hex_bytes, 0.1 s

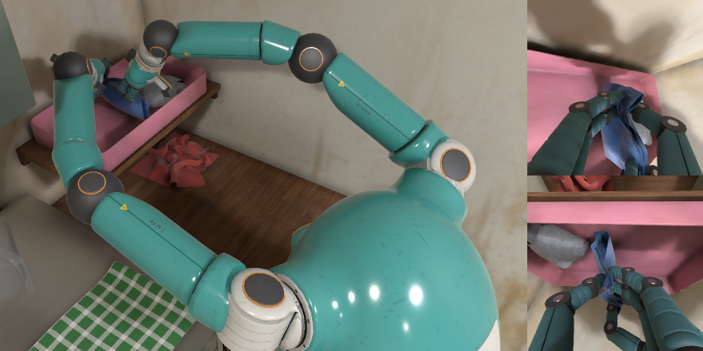R -298 705 1032, -45 81 38, -50 12 -86, 1, tips 0 -20 145, 12 -1 145, -12 -2 145. L -382 706 1071, -8 63 77, 54 -62 57, 0, tips 0 20 145, 12 3 145, -12 3 145. Base. Camera 1848, 1 68 73, 100 -2 0

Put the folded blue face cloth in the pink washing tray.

82E8C986B8917BC7A5FF38008008008008008008008008007F07137F485B7BE806FFF800800800800800800800800800800800800
